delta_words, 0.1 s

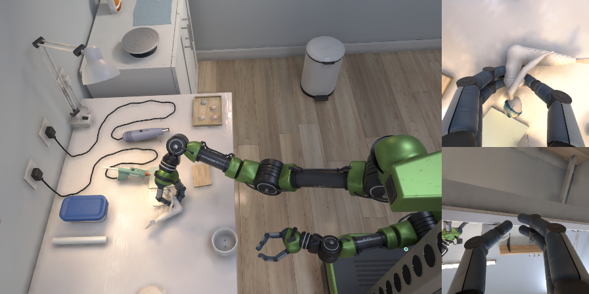R 67 1325 456, -93 27 -23, 30 24 -92, 9, tips 0 -14 145, 12 12 146, -12 12 146. L -260 1274 644, 6 94 -34, -81 -16 -57, 24, tips 0 20 145, 12 -22 147, -12 -21 146. Camera 2061, -5 82 57, 100 6 0

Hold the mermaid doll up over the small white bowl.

R right 0 close 1t500500500i500500501m500500501 L up 3 close 15t500478491i500519493m500517494
